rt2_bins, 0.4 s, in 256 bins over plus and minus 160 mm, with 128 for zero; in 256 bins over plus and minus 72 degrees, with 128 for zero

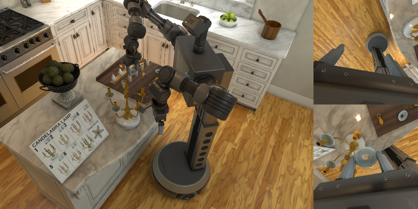R 410 -147 365, 0 -1 -100, -83 -56 1, 57. L 360 361 441, 0 0 -100, 0 -100 0, 110. Base. Camera 554 1068 1341, -17 -67 -73, -98 21 4

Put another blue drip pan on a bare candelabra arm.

0 127 205 124 128 128 128 145 128 128 128 128 128 128 0 128 128 128
